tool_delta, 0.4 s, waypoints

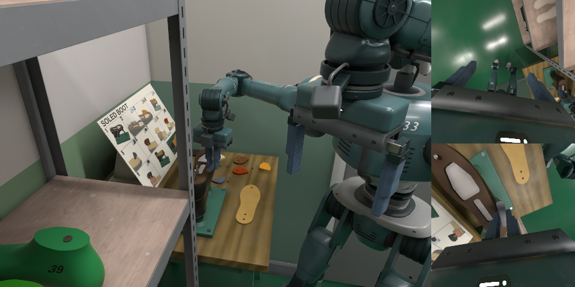R -13 509 860, 0 100 0, 89 0 -46, 14. L 148 232 343, 0 100 0, -66 0 75, 110. Base. Camera 730, 0 45 89, 100 1 0

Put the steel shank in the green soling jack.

R508453502501501471486 L500500500 B500500500
